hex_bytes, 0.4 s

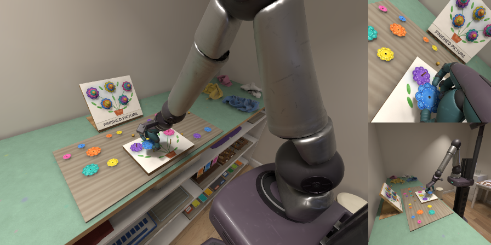R -103 461 506, 0 100 0, -73 0 68, 30, tips 16 16 108, 16 77 108, 6 45 63, -10 42 56, -22 42 51. Base. Camera 542, 5 56 83, 100 -9 0

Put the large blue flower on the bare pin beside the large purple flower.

75580F86A80D7EF877D7F800800800800800800800800800800800800800800800800800800
